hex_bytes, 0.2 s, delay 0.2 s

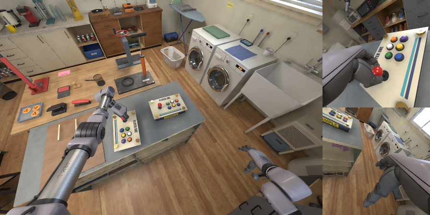R 459 661 81, 0 100 0, 20 0 98, 96, tips 15 -12 123, 26 105 124, 5 106 125, -16 106 122, -40 102 103. L -298 748 387, 0 100 0, -92 0 40, 26, tips 15 -27 124, 22 -69 125, 5 -68 125, -12 -43 56, -28 -40 51. Base. Head 11 57. Camera 855, 0 84 54, 100 0 0

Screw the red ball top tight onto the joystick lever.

8008008008008008000008008008008008008008008008008008008008008008007F18007FA7F87FF7BFBCA7F98C38338067A481480079B825800800800800800800800800800800800
